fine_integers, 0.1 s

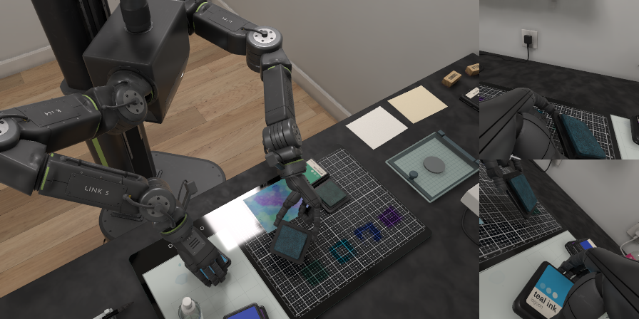R 331 -456 43, 3 7 -100, 87 -49 0, 70, tips 13 -2 105, 18 81 106, 4 81 105, -10 81 102, -23 78 90. L 504 -358 78, -17 -71 -68, -97 22 1, 49, tips 14 3 105, 13 -80 106, 6 -38 52, -9 -36 47, -18 -35 43. Camera 473 -802 863, -13 60 -79, 98 21 0
33091,-45553,4317,-26778,-15592,-997,6970,1315,-151,10475,1822,8053,10555,367,8106,10542,-1014,8104,10223,-2280,7771,9044,50353,-35772,7763,15094,-18878,6509,4906,1391,282,10483,1292,-7967,10563,560,-3800,5228,-894,-3604,4712,-1836,-3492,4274

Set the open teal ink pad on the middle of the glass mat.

32793,-45855,2218,-26935,-15535,-732,5478,1361,2667,10376,1776,6375,10648,317,7254,10544,-1058,7622,10208,-2269,7761,9046,50266,-36350,7062,15110,-18855,6590,3402,1390,-2718,10483,1480,-5077,10420,561,-3753,5266,-912,-3628,4702,-1804,-3493,4273
